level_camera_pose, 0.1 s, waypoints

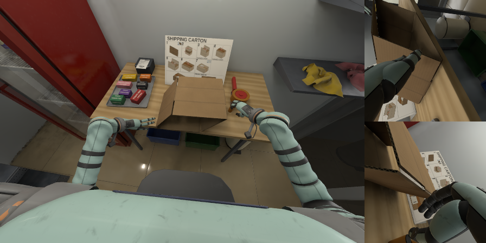R 263 484 372, 3 87 49, -53 -40 74, 26, tips 12 20 104, 18 59 105, 4 59 105. L -237 547 340, -15 79 60, -98 -2 -22, 25, tips 47 -87 62, 23 -120 81, 3 -128 86. Base. Camera 618, 0 84 54, 100 0 0
R566621343503587549447460574026t500500500i500500500m500500500 L441637335485579560402498478025t500500500i500500500m500500500 B500500500

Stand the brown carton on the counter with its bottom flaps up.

R563623328509562578438442553026t500500501i501499500 L446629325484553583403477495024 B500499501
